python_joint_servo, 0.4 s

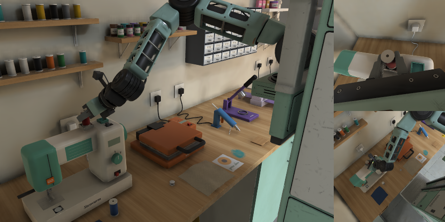R joints -17 68 49 101 44 -61 122, 707 345 303, 76 29 -59, 36 -93 1, 26. Torso joints 891. Camera -58 716 653, 65 -65 -38, -71 -71 0
arm.servo_j([-0.304, 1.192, 0.863, 1.757, 0.763, -1.072, 2.128])
arm.gripper.move(0.026)
torso.move(0.891)

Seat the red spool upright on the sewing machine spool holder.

arm.servo_j([-0.309, 1.214, 0.854, 1.747, 0.741, -1.075, 2.140])
arm.gripper.move(0.020)
